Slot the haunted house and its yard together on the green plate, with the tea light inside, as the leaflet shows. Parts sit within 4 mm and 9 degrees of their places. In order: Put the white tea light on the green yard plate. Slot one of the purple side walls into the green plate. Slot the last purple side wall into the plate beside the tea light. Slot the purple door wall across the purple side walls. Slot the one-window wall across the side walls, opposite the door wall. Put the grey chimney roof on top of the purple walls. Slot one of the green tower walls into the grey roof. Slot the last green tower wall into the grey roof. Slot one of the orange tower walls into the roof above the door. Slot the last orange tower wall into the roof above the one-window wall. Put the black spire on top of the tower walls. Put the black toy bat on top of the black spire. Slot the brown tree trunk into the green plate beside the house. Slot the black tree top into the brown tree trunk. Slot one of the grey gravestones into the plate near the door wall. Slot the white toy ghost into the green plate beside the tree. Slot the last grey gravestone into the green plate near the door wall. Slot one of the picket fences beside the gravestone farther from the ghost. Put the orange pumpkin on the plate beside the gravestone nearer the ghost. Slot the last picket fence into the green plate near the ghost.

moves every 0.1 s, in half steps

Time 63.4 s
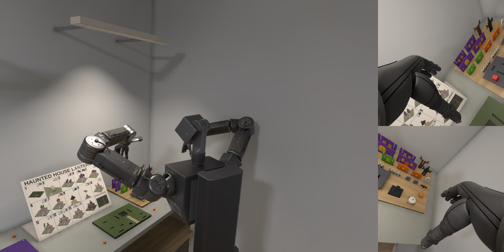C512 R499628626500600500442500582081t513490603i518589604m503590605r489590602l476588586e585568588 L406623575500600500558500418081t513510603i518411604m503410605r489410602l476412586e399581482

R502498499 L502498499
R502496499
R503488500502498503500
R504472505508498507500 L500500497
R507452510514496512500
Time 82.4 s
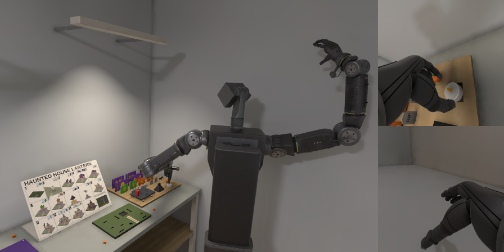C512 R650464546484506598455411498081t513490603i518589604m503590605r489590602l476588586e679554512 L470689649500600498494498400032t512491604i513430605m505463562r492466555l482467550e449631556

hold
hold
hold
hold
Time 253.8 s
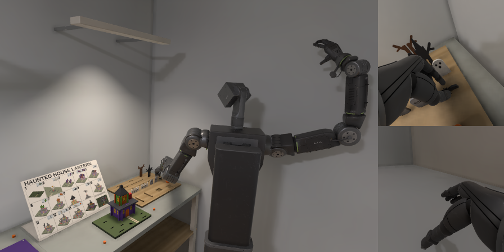C512 R651464546484506598455411498081t513490603i518589604m503590605r489590602l476588586e679554512 L451694676511596526587504451005t513473604i513448605m505463562r492466555l482467550e476645578

L498520499
L499512497t500496500i500504500
Lt500496500i500504500
Lt500496500i500504500
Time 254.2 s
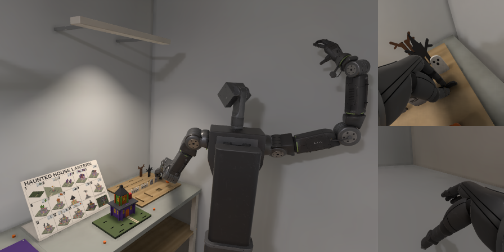C512 R651464546484506598455411498081t513490603i518589604m503590605r489590602l476588586e679554512 L451696676511596526587504451000t513468604i513453605m505464562r492466555l482467550e477645578

Lt500496500i501504500
L498498499t500499500i500502500
L498494499t500495498i501505498m500500499r500500499l500500499
L498478499i501506498m500500497r500500497l501500498
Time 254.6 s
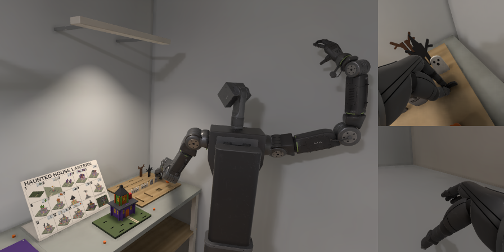C512 R651464546484506598455411498081t513490603i518589604m503590605r489590602l476588586e679554512 L451696676511596526587504451000t513467605i514454605m505464562r492466555l482467549e477645578

L498458496t500492498i501507498
L494436484t501493498m500500497l501500498
L489424466m500500497r500500498l500500498
L479416441r500500498l500500498e454500439
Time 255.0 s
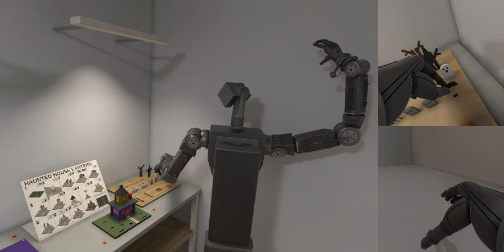C512 R651464546484506598455411498081t513490603i518589604m503590605r489590602l476588586e679554512 L450687674511596526587504451000t513467605i514454606m505463558r492466552l482467547e475645575

L471416417m500500498r500500498
L464422401
L464428391
L462434387500502500500
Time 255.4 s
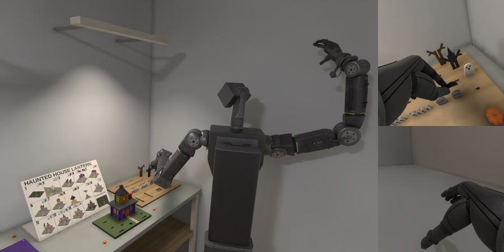C512 R650464546484506598455411498081t513490603i518589604m503590605r489590602l476588586e679554511 L444673656511596527587504451000t513467605i514454606m505463556r492466551l482467546e466645560

L461438384r500499499l500499499
L459444383
L459446383e477476392
L458450382e484472392
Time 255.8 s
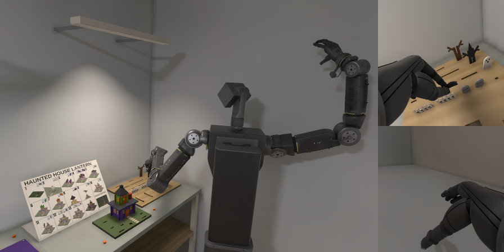C512 R650464546484506598455411498081t513490603i518589604m503590605r489590602l476588586e679554511 L438663637511596527586504450000t513467605i514454606m505463556r492465550l482466545e461642542

L457452379499500502500e481458385
L458454377e483446379
L458456377e495446382
L457458379e511454388
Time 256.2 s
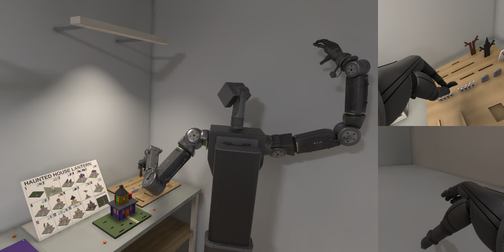C512 R650464546484506598455411498081t513490603i518589604m503590605r489590602l476588586e679554512 L431655617510596527586505450000t513467605i514454606m505463556r492465550l482466545e459635523

L455460378e525458395
L455460378500500500500e538464401
L456462376e549470410
L456464376501502503500
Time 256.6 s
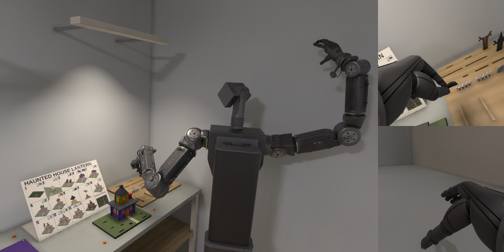C512 R650464545484506598455411498081t513490603i518589604m503590605r489590602l476588586e679554512 L424649596510596527586505450000t513467605i514454606m505463556r492465550l482466545e465629506

L456466376
L456468376e557474434
L456470376e560494455
L456474376e557496463
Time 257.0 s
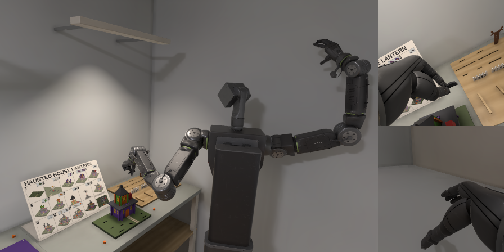C512 R650464545484506598455411498081t513490603i518589604m503590605r489590602l476588586e679554511 L416643575510596528586506449000t513467605i514454606m505463556r492465550l482466545e474625494

L459478380e549486465
L460486388
L465492403e533490479
L475504429e525508495
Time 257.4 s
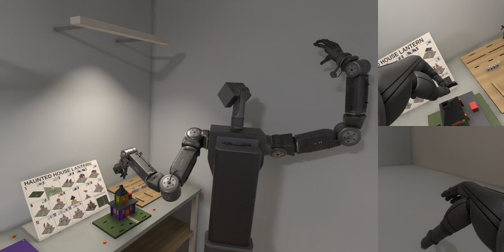C512 R651464545484506598455411498081t513490603i518589604m503590605r489590602l476588586e679554512 L410641557509596528586506449000t513467605i514454606m505463556r492465550l482466545e482622489

L483516456500500500500e519522508
L493516478
hold
hold
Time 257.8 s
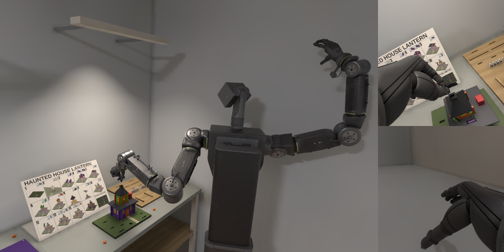C512 R650464545484506598455411498081t513490603i518589604m503590605r489590602l476588586e679554512 L409643552509596528586506449000t513467605i514454606m505463556r492465550l482466545e484625490

L499502502
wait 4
L498500506
L500500507
hold
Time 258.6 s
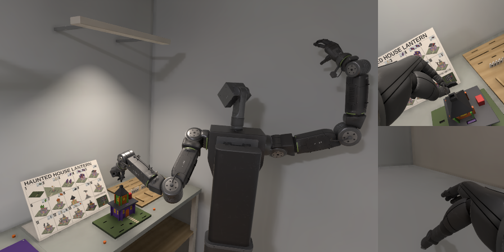C512 R650464545484506598455411498081t513490603i518589604m503590605r489590602l476588586e679554512 L409643553509596528586506449000t513467605i514454606m505463556r492465550l482466545e484625490

hold
hold
L499512502502498504500
L499522502505494508500
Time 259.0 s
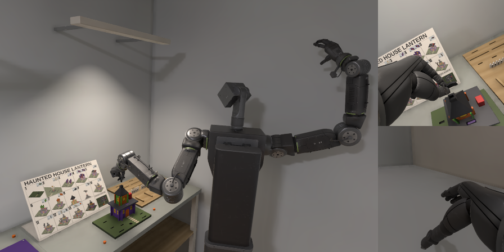C512 R650464545484506598455411498081t513490603i518589604m503590605r489590602l476588586e679554512 L409644553508596528586508449000t513467605i514454606m505463556r492465550l482466545e484625490

L502526501506494509500
L503524502
L502522501502498504500
L499520502
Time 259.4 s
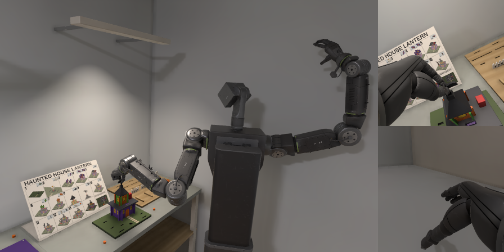C512 R651464545484506598455411498081t513490603i518589604m503590605r489590602l476588586e679554512 L409647553504595531587512452000t513467605i514454606m505463556r492465550l482466545e488629492

L499518502
L499516502
hold
hold
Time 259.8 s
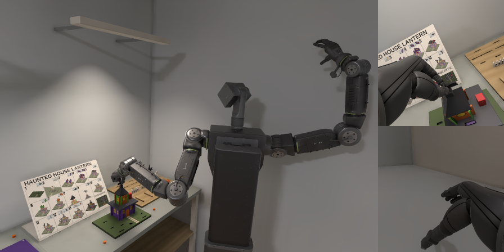C512 R650464545484506598455411498081t513490603i518589604m503590605r489590602l476588586e679554512 L409650553504595531587512452000t513467605i514454606m505463556r492465550l482466545e489630492

hold
hold
Lt501497499i501504499
Lt500501500i500501500
Li500499500
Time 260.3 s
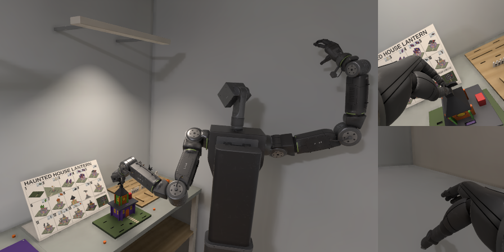C512 R651464545484506598455411498081t513490603i518589604m503590605r489590602l476588586e679554512 L409650553504595531587512452000t513467605i514454606m505463556r492465550l482466545e489630492

Lt500502500i500498500
Lt500502500i500497500
Lt500503500i499497500
Lt500505500i499495500m500500502r500500502l500500501
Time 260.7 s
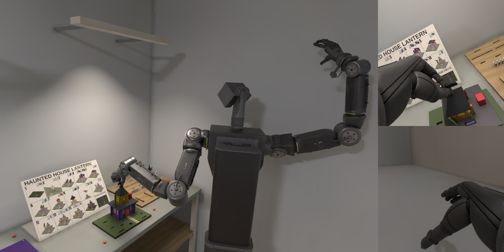C512 R651464545484506598455411498081t513490603i518589604m503590605r489590602l476588586e679554512 L409650553504595531587512452000t513470605i513451606m505463556r492465550l482466545e490630492

Lm500499503l500502502
Lm500499503l500502503
Lm500499503r500500502
hold
Li500500499l501500501
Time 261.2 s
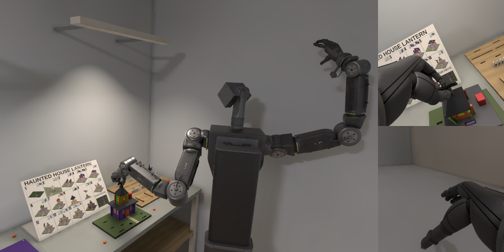C512 R651464545484506598455411498081t513490603i518589604m503590605r489590602l476588586e679554512 L409650553504595531587512452006t513474605i513448606m505462561r492465553l482468548e490630492

Lm500500501r500500502l501500501
hold
Lm500501501
L498498503r500501501l500499501
L498496503
L499494502
L501484503
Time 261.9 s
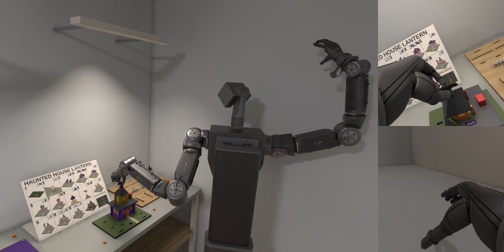C512 R651464545484506598455411498081t513490603i518589604m503590605r489590602l476588586e679554512 L409650553504595531587512452006t513474605i513448605m505463562r492466555l482467550e489630492

L501470503
L502460516
L504456534
L509464563
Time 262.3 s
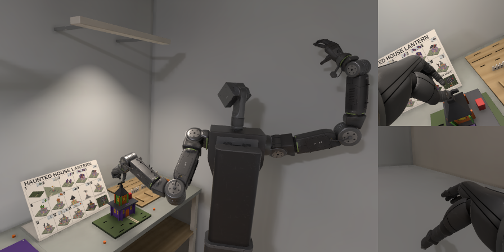C512 R651464545484506598455411498081t513490603i518589604m503590605r489590602l476588586e679554512 L409645554504595531587512452006t513474605i513448605m505463562r492466555l482467550e487628491

L514476592
L516490618499500497500
L518502633
L518510638499500497500
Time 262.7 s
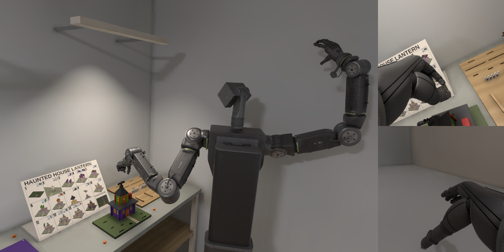C512 R651464545484506598455411498081t513490603i518589604m503590605r489590602l476588586e679554512 L412641572505595530587511452006t513474605i513448605m505463562r492466555l482467550e478630497

L515514639e425508561
L512518639498500499500e421502566
L510522638e418490568
L508524639498502499500e418486575
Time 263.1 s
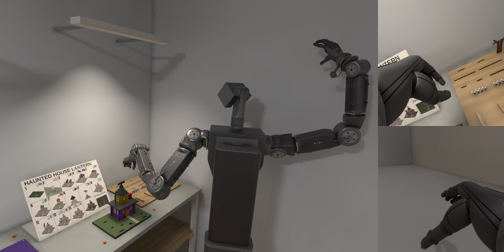C512 R650464545484506598455411498081t513490603i518589604m503590605r489590602l476588586e679554511 L414644595506595530587509452006t513474605i513448605m505463562r492466555l482467550e465631509

L506528638e424490587
L503530638499500497500e436496599
L502532637e446500608
L500534636
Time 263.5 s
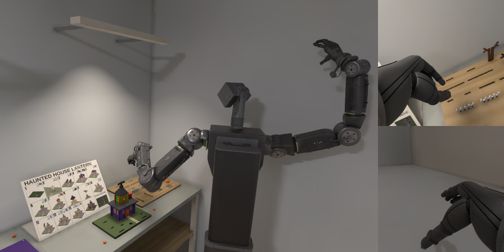C512 R650464546484506598455411498081t513490603i518589604m503590605r489590602l476588586e679554512 L415649618507595529587508451006t513474605i513448605m505463562r492466555l482467550e453630524

L495536635498502499500
L494536634
L492538633
L490540632501500498500
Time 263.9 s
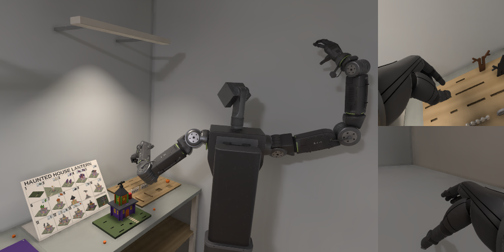C512 R650464546484506598455411498081t513490603i518589604m503590605r489590602l476588586e679554512 L414656641508596528587507451006t513474605i513448605m505463562r492466555l482467550e447629545

L486542632501500498500
L484544631499500497500
L483548629
L481550624
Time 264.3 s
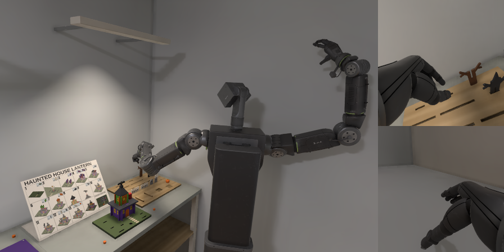C512 R650464546484506598455411498081t513490603i518589604m503590605r489590602l476588586e679554512 L412663663510596527587505451006t513474605i513448605m505463562r492466555l482467550e449627567

L484554616
L487552597500502500500
L495550571
L499538542
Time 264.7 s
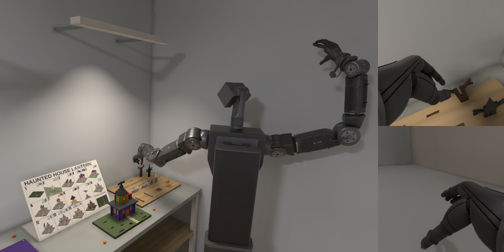C512 R650464546484506598455411498081t513490603i518589604m503590605r489590602l476588586e679554512 L408672680510596526587504451006t513474605i513448605m505463562r492466555l482467550e457623589

L501522520
hold
hold
hold
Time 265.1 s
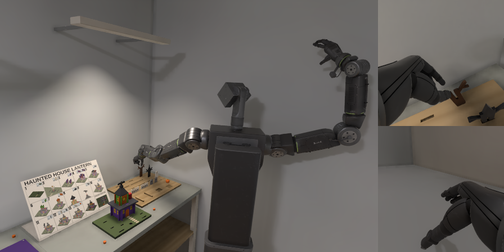C512 R650464546484506598455411498081t513490603i518589604m503590605r489590602l476588586e679554511 L408675683510596526587505450006t513474605i513448605m505463562r492466555l482467550e459620594

hold
hold
hold
L502498497
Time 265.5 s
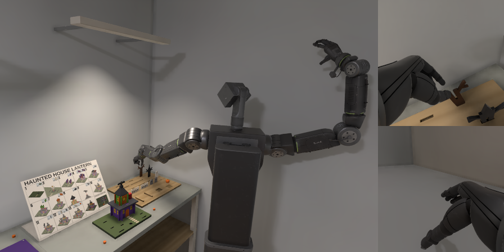C512 R650464546484506598455411498081t513490603i518589604m503590605r489590602l476588586e679554512 L409675683510596527587505450006t513474605i513448605m505463562r492466555l482467550e460620595

L502498494
L502498494
hold
hold
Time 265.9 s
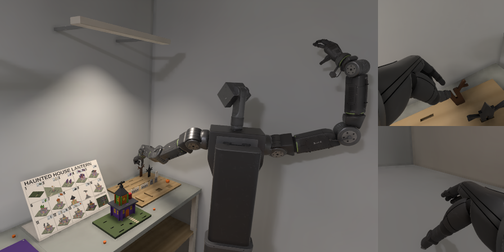C512 R650464546484506598455411498081t513490603i518589604m503590605r489590602l476588586e679554512 L409675683510596527587505450006t513474605i513448605m505463562r492466555l482467550e459621594

hold
L499506497
L499514497
L499524497
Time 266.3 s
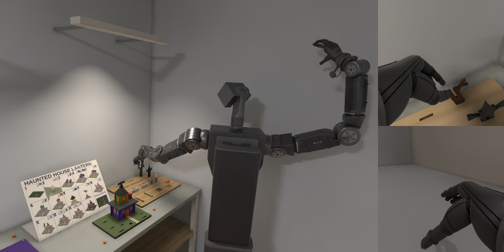C512 R650464546484506598455411498081t513490603i518589604m503590605r489590602l476588586e679554512 L409676683510596527587504450006t513474605i513448605m505463562r492466555l482467550e460621594

L499530497t500497500i500501500
L501526498t500494500i500504501
L501520498
Lt500495500i501505500
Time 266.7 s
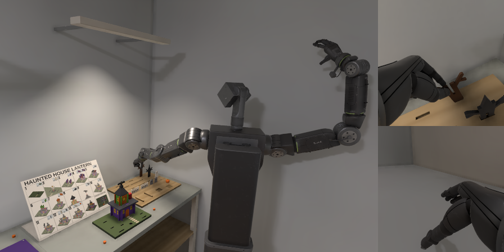C512 R650464546484506598455411498081t513490603i518589604m503590605r489590602l476588586e679554512 L409681682510596527587504450000t513469605i513450606m505463562r492466555l482467550e461620597

L499504497t500495500i501507499
Lt500495500i501507499
Lt501496498i501505498
Lt501494497i501506497m500500497r500500498l500500498
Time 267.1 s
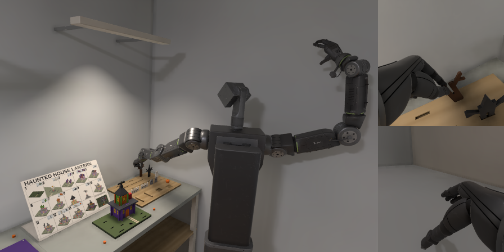C512 R650464546484506598455411498081t513490603i518589604m503590605r489590602l476588586e679554512 L409682682510596527587505450000t513467605i514454606m505463562r492466555l482467550e462620597

L500494500t501492497i501507498
L498478496t500491497i501508498r500500497
L492458490m500500497l500500498
L480442468t500493498r500500498
